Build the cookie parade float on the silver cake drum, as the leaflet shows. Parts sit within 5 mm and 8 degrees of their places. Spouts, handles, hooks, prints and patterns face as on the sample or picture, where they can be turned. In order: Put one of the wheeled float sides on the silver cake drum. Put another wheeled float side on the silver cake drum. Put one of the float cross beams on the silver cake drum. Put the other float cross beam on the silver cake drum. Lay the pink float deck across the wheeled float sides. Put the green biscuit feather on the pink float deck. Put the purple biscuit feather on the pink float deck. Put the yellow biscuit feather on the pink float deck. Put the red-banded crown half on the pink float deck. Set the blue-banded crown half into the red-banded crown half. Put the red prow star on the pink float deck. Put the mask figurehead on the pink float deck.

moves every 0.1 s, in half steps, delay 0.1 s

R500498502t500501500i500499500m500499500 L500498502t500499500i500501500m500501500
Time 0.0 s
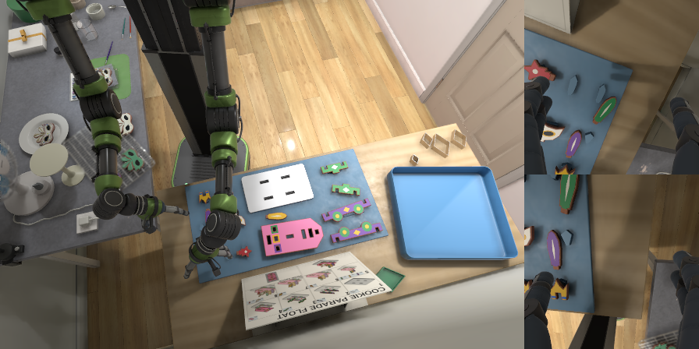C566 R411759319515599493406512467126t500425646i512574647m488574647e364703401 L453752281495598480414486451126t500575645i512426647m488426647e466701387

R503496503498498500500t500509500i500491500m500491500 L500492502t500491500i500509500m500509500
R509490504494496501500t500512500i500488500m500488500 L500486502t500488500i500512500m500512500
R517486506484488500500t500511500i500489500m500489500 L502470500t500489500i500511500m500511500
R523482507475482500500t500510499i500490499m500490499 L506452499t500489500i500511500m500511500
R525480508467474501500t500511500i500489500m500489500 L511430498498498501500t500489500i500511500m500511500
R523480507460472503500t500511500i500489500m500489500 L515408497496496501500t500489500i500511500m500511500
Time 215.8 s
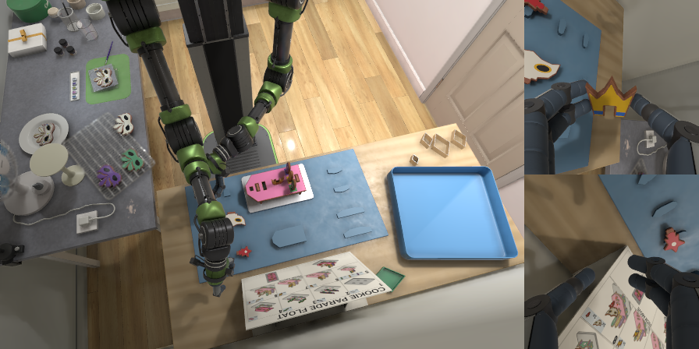C566 R469750268508599487523511597036t500473646i512526647m488526647e436703373 L448745338470552420428433484041t500528645i512468647m488472646e513739464

R510514494 L550440489466462506500
L538456494476470505500
L523474497485480503500
L510488500
hold
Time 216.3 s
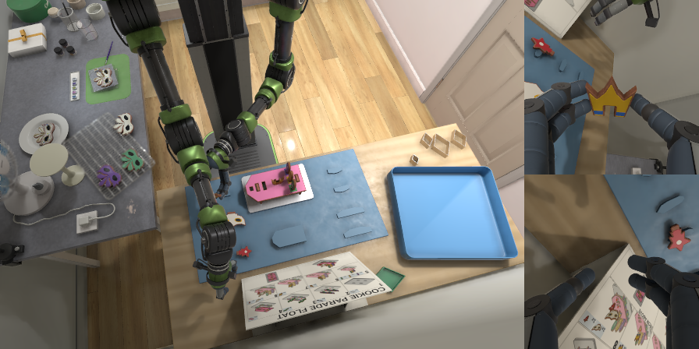C566 R470752267509599487522511597036t500473646i512526647m488526647e436702372 L455736336484537409434428482041t500528645i512468647m488472646e515739466

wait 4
R497498503
L497498503
hold
hold
hold
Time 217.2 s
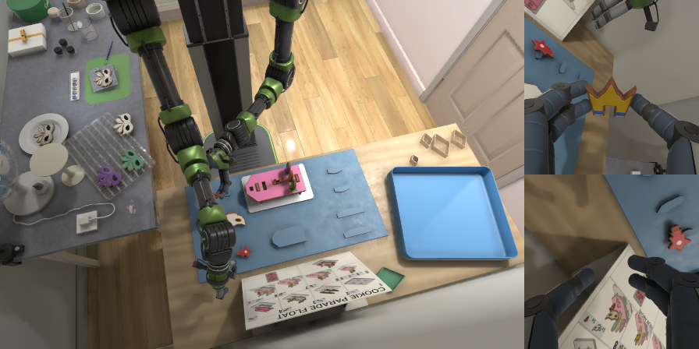C566 R470752267509599487522511597036t500473646i512526647m488526647e436702372 L455736336485537408434427482041t500528645i512468647m488472646e515739467

R500492502 L511500507500498500500
R502486500498500500500 L522504513498494500500
R512476494493496496500 L538508521496484499500
R522472487487490493500 L548510525492474498500
R527474482483488492500 L557512530491462496500
R527482480485488493500 L561514530489456493500
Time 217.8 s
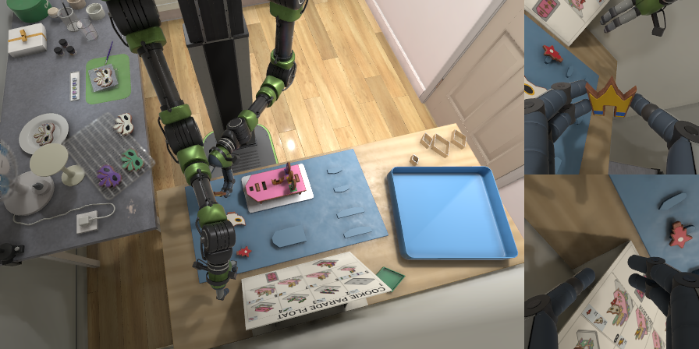C566 R472749266511598483520514597036t500473646i512526647m488526647e436702373 L461738338493535407435427478041t500528645i512468647m488472646e517739471

R520488486 L561516530492450492500
L561518530494448490500
L559516530498448489500
R500498500498500500500 L557516530503448488500
R500498502 L555514527505448487500
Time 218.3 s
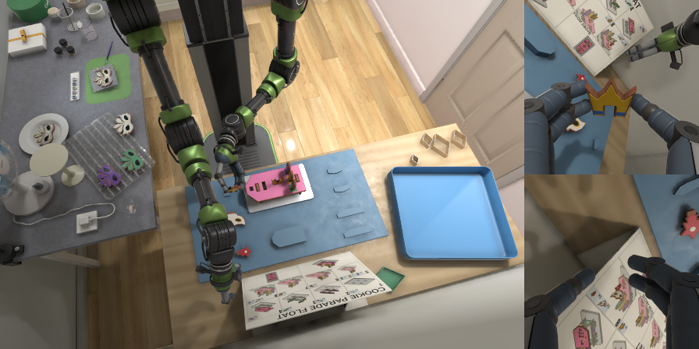C566 R475747263515597479516519597036t500473646i512526647m488526647e437702372 L473741344525530408441429461041t500528645i512468647m488472646e519739473

L551514526509448486500
L550514524511448486500
L548514523513448487500
L546512521517448488500
L545512521519450488500
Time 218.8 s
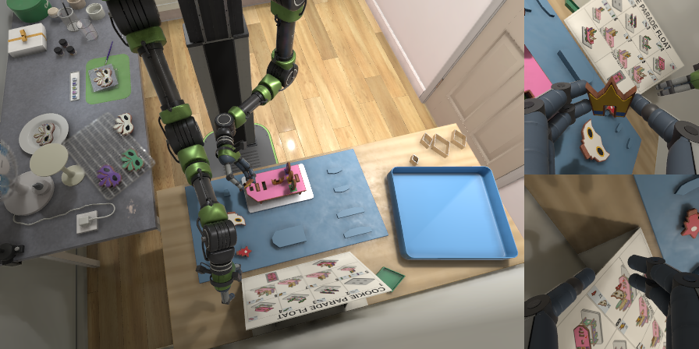C566 R475747263515596478516519597036t500473646i512526647m488526647e437702372 L484744348557531424453437438041t500528645i512468647m488472646e515739467

L543510518523450489500
L541510518523452489500
L539510517525452489500
L537510517527454490500
L538510515529454490500
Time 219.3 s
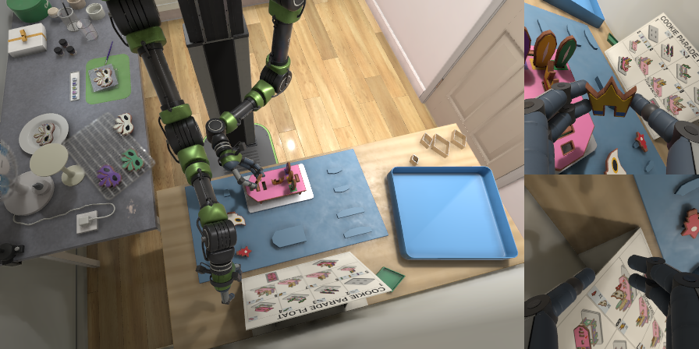C566 R475747263515596478516519597036t500473646i512526647m488526647e437702372 L493746352580535452472451417041t500528645i512468647m488472646e508739459

L536510514531456491500
L534510512533456491500
L534510512535458492500
L532508512535458492500
L532510512537460492500
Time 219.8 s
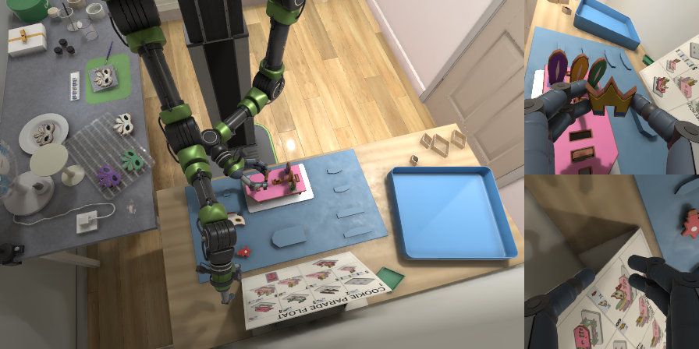C566 R475747263515596478517519597036t500473646i512526647m488526647e437702372 L501748355592536485496471404041t500528645i512468647m488472646e501736448

L530510511537462492500
L532512512537464490500
L536518512535466490500
L536522514533472491500
L528522513524480493500
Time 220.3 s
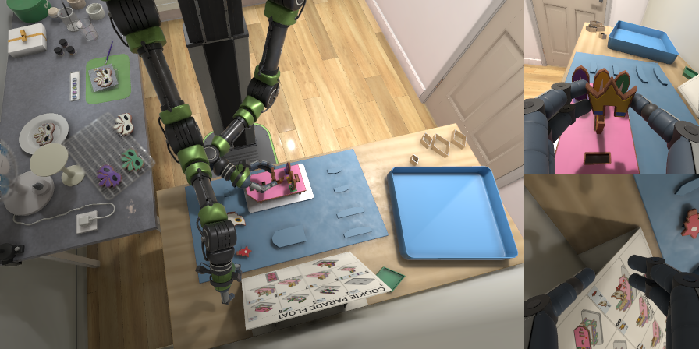C566 R475747263515596478517519597036t500473646i512526647m488526647e437702373 L507751358594529517519495402041t500528645i512468647m488472646e497733438

L519518508515490495500
L509512506509496496500
hold
hold
hold
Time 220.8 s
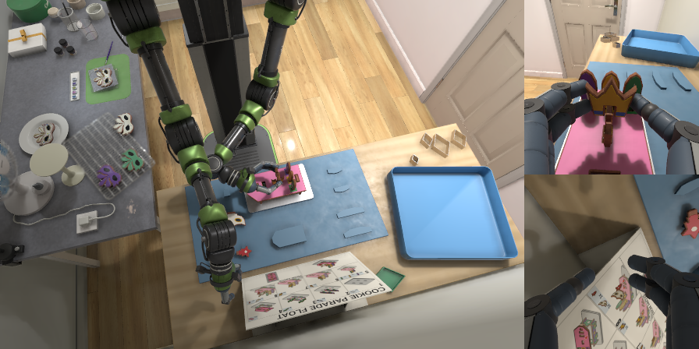C566 R475747263515596478516519597036t500473646i512526647m488526647e437702373 L510754359594524526526503403041t500528645i512468647m488472646e497732436

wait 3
L502498500
hold
hold
L501500502
L501502502
L501506502
L501508502
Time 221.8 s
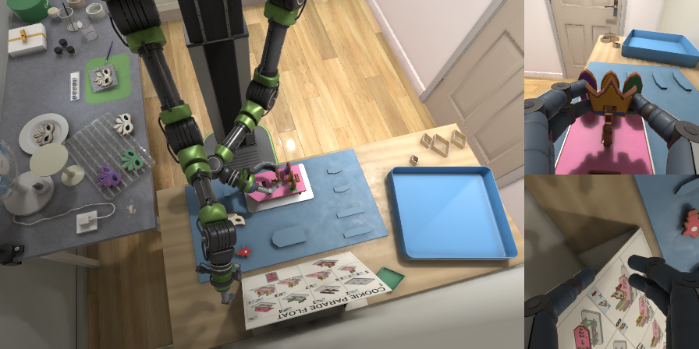C566 R475747263515596478516519597036t500473646i512526647m488526647e437702373 L510754359594524526526503403041t500528645i512468647m488472646e497732436

L502510500
L502512500
L501512502
L501510502
L500506502
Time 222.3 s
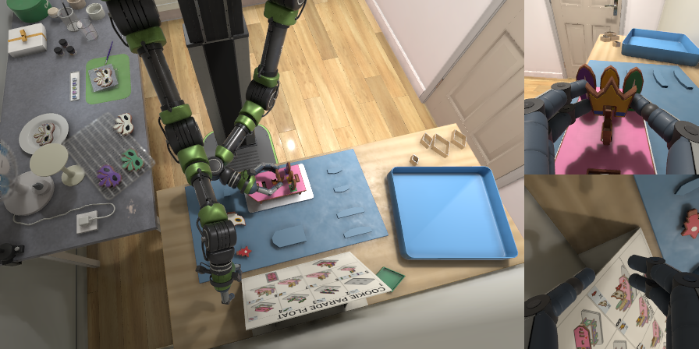C566 R475747263515596478517519597036t500473646i512526647m488526647e437702373 L510757359594524526526503403041t500528645i512468647m488472646e497732436

hold
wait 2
L501502502
L501504502
L501508502
L501514502
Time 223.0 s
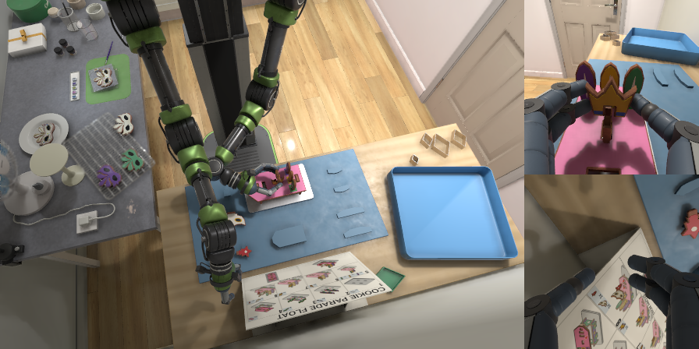C566 R475747263515596478516519597036t500473646i512526647m488526647e437702373 L510758359594524526526504403041t500528645i512468647m488472646e497732436

L500520502
L500524502
L500526502
L501526504
L501524504
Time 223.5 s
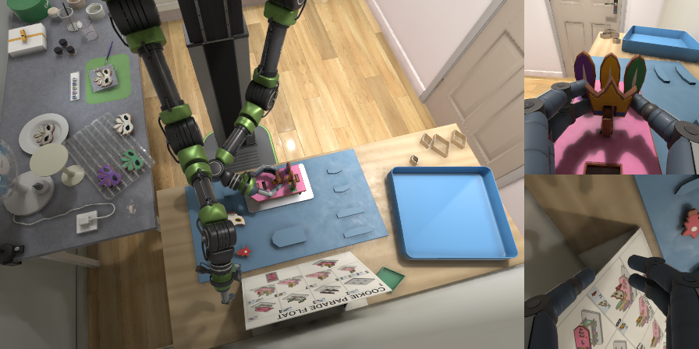C566 R475747263515596478517519597036t500473646i512526647m488526647e437702373 L510762358594524526526503403041t500528645i512468647m488472646e496731435

L501522504
L500516502
L500512502
hold
hold
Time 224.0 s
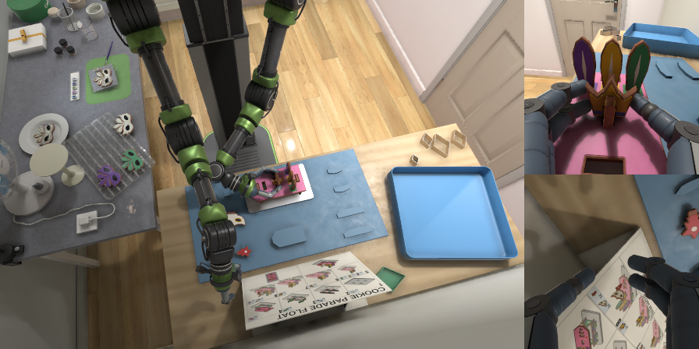C566 R475747263515596478516519597036t500473646i512526647m488526647e437702373 L510766359594524526526504403041t500528645i512468647m488472646e496731434

hold
Lt500497500i500502499m500502500
L500498502t500499500i500501500m500501500
Lt500501500i500499500m500499500
L498498501t500502500i500498500m500498500
L498496501t500503500i500496500m500497500
L496494501t500504500i500495500m500495500
